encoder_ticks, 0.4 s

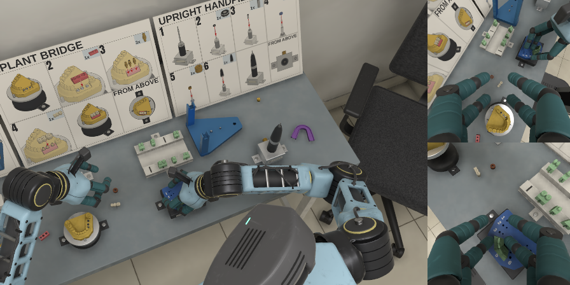R joints 41 31 -63 126 39 -81 117, 406 17 863, 35 41 -84, 76 -65 0, 27, tips 19 -22 131, 19 21 131, -19 16 133, -19 -15 133. L joints 35 53 -16 120 86 -92 71, 456 188 996, 24 -52 -82, -90 -43 0, 24, tips 19 20 131, 19 -20 131, -19 -20 131, -19 20 131. Torso joints 649. Base. Camera -30 177 2032, 41 -23 -88, -40 -92 6
2516,2396,1336,3477,2490,1126,3383,27,19,-22,131,19,21,131,-19,16,133,-19,-15,133,2448,2654,1861,3415,3028,1006,2854,24,19,20,131,19,-20,131,-19,-20,131,-19,20,131,649,0,0,2048

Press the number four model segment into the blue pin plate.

2527,2392,1345,3484,2503,1110,3386,23,19,-19,131,19,20,131,-19,19,133,-19,-17,133,2481,2621,1822,3400,3011,998,2852,24,19,20,132,19,-20,131,-19,-20,131,-19,20,131,649,0,0,2048
